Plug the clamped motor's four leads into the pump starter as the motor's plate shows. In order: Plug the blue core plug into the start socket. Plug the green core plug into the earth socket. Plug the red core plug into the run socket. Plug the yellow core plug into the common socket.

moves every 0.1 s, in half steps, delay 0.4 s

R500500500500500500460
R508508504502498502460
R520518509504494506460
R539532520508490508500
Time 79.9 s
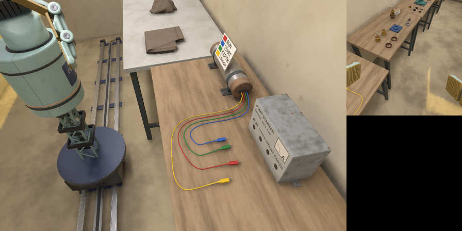C547 R430551320537569437413501450176e354406439

R557546531509486512460
R562550535511482513460
R555542531512484509460
R541526524510486506460
R539520526508488504460
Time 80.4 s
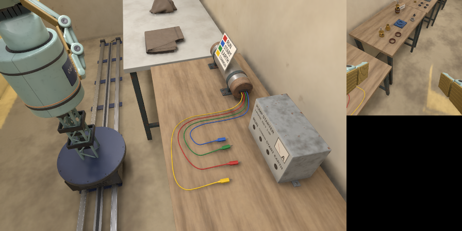C547 R434554322537572441415500447152e357407437

R541520524506488504460
R539522522506488504460
R533518518508490502460
R527512515506492500466
R523510513504492498500
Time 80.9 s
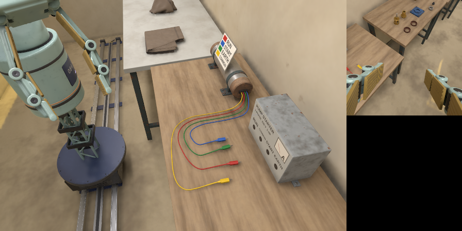C547 R447566329537579452423497436094e366410431

R523510513504492498500
R524512511504492498500
R520512511504492498500
R520510511504492498500
R520512511504492500500
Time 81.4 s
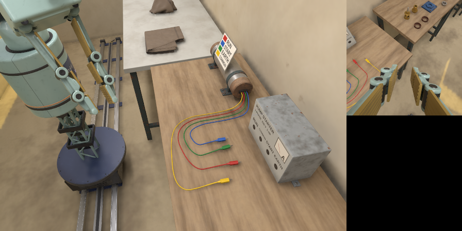C547 R455572334538583459429498430032e371412428

R518514511504492500500
R519516513504492500500
R533528520506486498500
R549544528508480498500
R559554531510478498500
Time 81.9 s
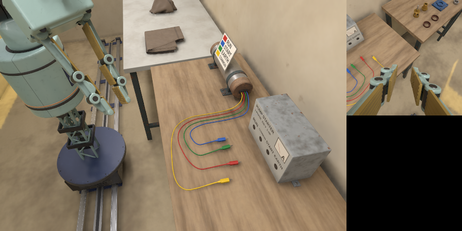C547 R460575337540584465434500425032e375414425

R560556535510476496500
R560560537510474492500
R562564537508474490500
R564568541507472488500
R566574547507472484500
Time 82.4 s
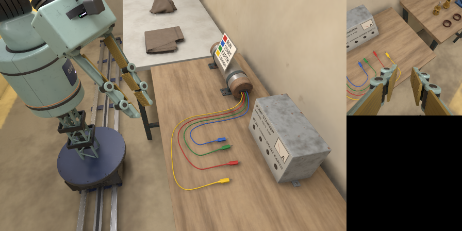C547 R471586344545586477446506416032e383419418

R570580549505472482500
R574586551501470480500
R573588557499472480500
R573588559497474478500
R573588559495476476500
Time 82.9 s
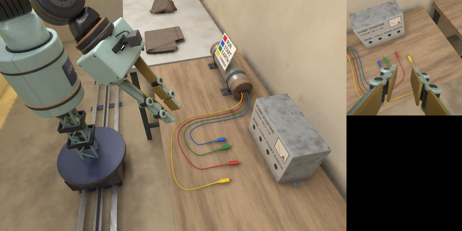C547 R488605356556583494469515406032e398432406

R573588559493476476500
R571588561491478476500
R569590559489480475500
R562584555487482475500
R550572548487486479500
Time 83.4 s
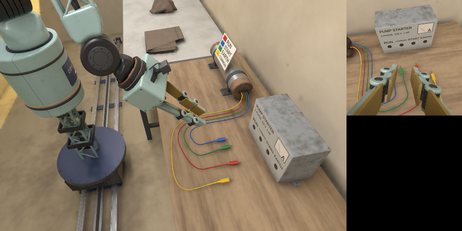C547 R509629371569572507495514401032e419454393

R534552538491492484500
R521534523494494490500
R508518510496496494500
hold
hold
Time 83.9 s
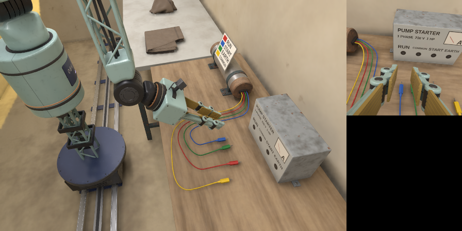C547 R525650385579560512513503401032e440481388

hold
R506536496
R510574492
R512598491
R506590494
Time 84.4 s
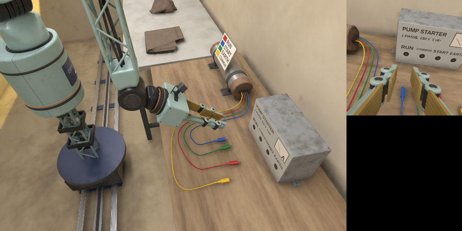C547 R527653387581557512515500401032e445488387

R502568496500500500500
R502544498
R498518500
hold
hold
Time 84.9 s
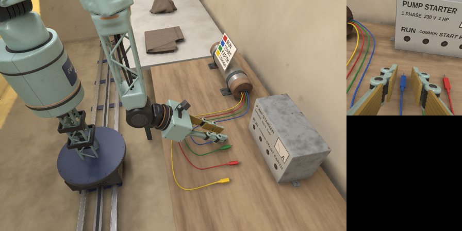C547 R529673385581557513516500401032e451505382

R500500500500500500468
hold
hold
hold
hold
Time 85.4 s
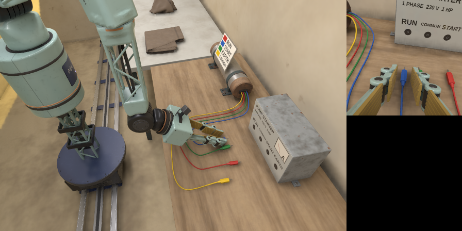C547 R529676385581557513516500401032e452511381

hold
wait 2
R502484498
R506466490
R517452473
R532446451
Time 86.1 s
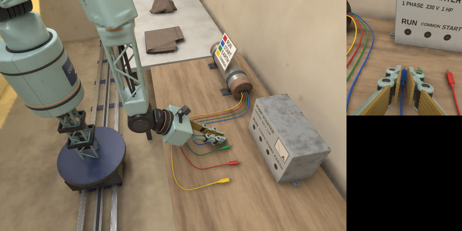C547 R529677385581557513516500401011e452511381

R547458436
R553472428
R561490429500500500500
R563498435
R564506449
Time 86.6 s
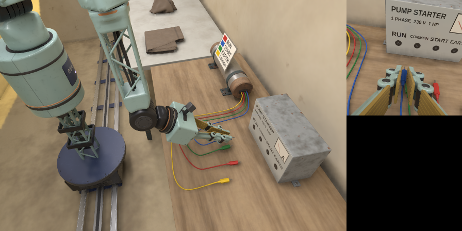C547 R533668380581557513516500401011e449503381

R560508465
R547508482
R530508495
R514504503
hold
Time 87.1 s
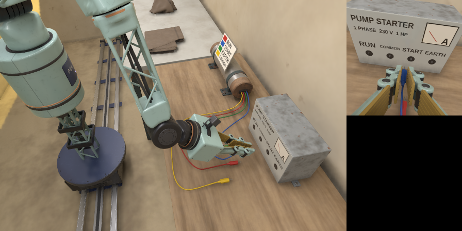C547 R551665361580558516518502402011e447506377

hold
hold
hold
R504500500
R508502500
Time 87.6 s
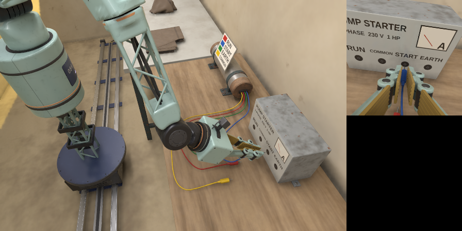C547 R556666360581557514516500401011e450510379

R512502503
R510500502
R510500500
R510500500
R510500502
R512500503
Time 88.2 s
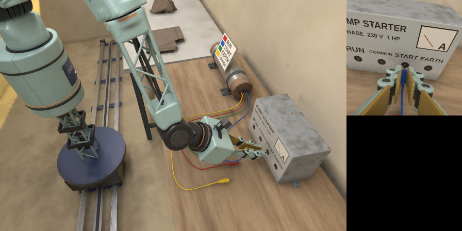C547 R558666360581557514517501401011e451511379

R512500503
R514500503
R514500503
R516500503
R518500503
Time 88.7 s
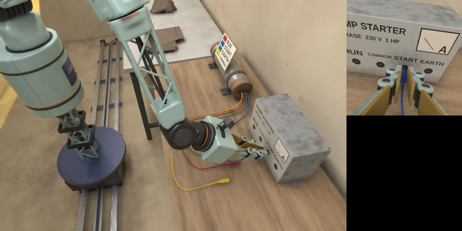C547 R560666360581557514517501401011e452511380

R518500503
R514500503
hold
hold
R508500500
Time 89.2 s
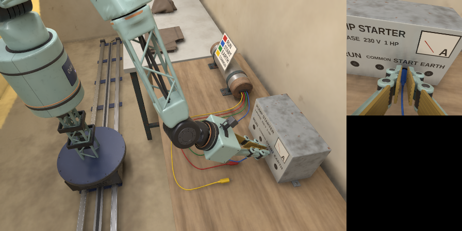C547 R562666361580558514517501401011e453512381

R502500498
R498500498
R496500500500500498500
R496500500
hold
hold
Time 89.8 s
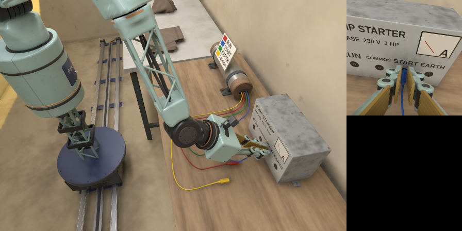C547 R562666361580558514516500401011e453511381

R496500500500500500520
R498500500
hold
R500498500
R496490500
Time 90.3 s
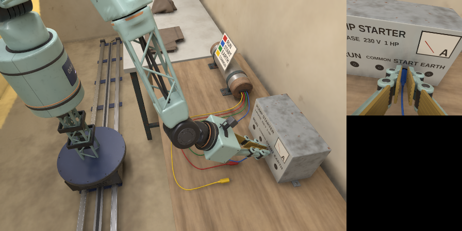C547 R562666361581557514517500401011e453512381

R488482501
R470470507500498500500
R453464514500496500500
R435468525500494500500
R422480534502492500500
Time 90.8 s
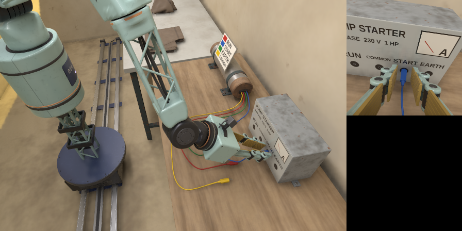C547 R562666361581557513516500401032e452511381

R416498538502490500500
R416514540502490500500
R428532539502490500500
R442544533502490500500
R463544520
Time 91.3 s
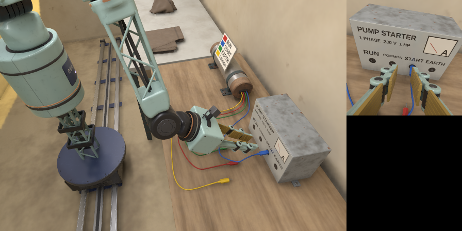C547 R548658366581557515519499402032e446500380

R484534509
R496518504
hold
hold
hold
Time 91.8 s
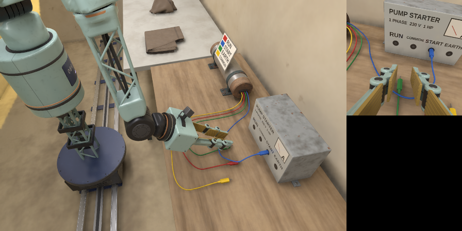C547 R530666374580556520524499403032e443503375

R508506502500498500494
R516512505
R522520505
R520524507500498500500
R514528505
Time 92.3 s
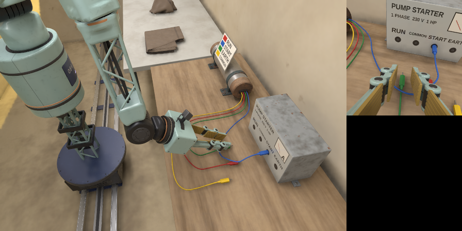C547 R530668375580556521525500403032e443505374

R508530502
R496524500
R488514495
R486504493
R488502497
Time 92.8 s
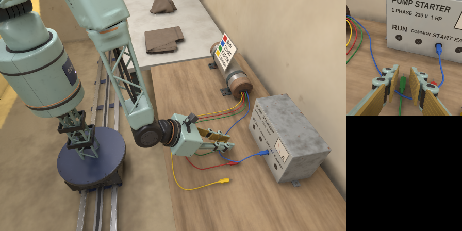C547 R534673376579556523528500404026e447511374

hold
hold
hold
R500500500500500502474
hold
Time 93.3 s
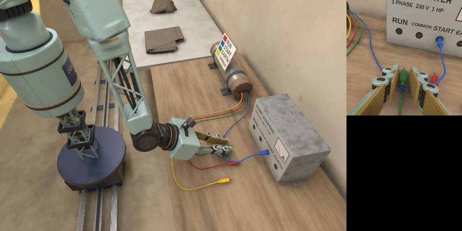C547 R532677375580556522527500404026e447514373

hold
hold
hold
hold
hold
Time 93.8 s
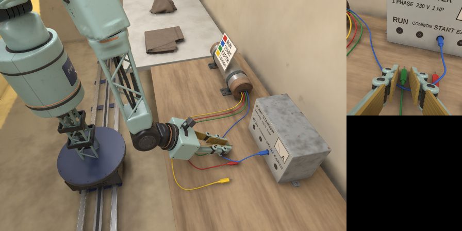C547 R532677375579557522527500404026e447513373

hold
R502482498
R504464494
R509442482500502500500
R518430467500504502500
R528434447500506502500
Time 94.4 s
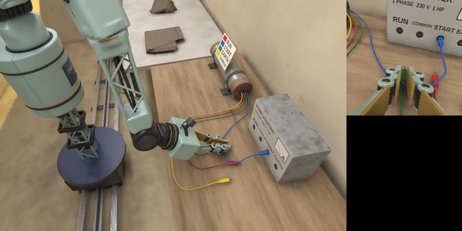C547 R532677375579557522527500404011e447513373

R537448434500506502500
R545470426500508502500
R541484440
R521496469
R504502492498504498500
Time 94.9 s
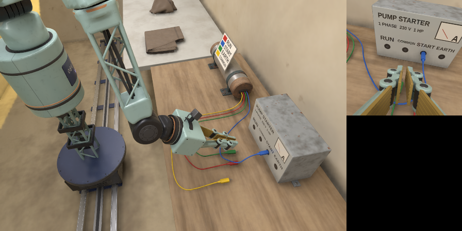C547 R537661367579558519524500403000e443501375

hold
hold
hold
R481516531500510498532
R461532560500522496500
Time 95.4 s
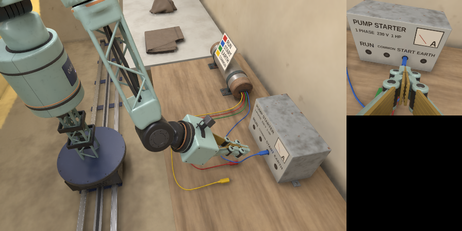C547 R543658357579558517521501402000e441501374

R459544566500524496500
R466548552500520498500
R477538531500512500500
R491516516500506500500
R498502502
